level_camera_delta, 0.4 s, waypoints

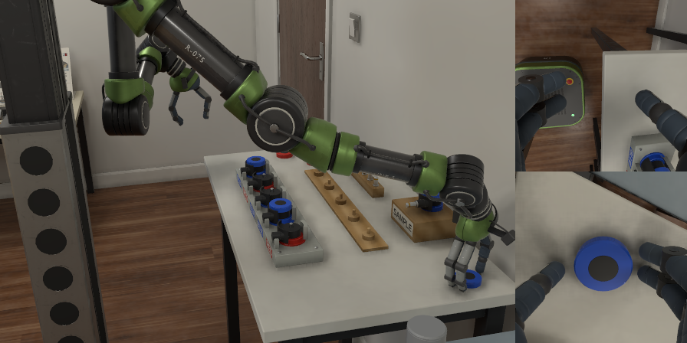R 403 652 1003, 0 100 0, -75 0 -66, 66, tips 0 -42 146, 12 41 147, -12 41 147. L -215 537 1732, 14 99 2, 98 -14 12, 61, tips 0 40 145, 12 -39 147, -12 -39 146. Base. Camera 1510, -1 39 92, 100 3 0

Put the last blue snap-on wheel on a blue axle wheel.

R500502500500500500498t500502500i500496500m500498500 L500500500500500500501t500500500i500500500m500500500 B500500500
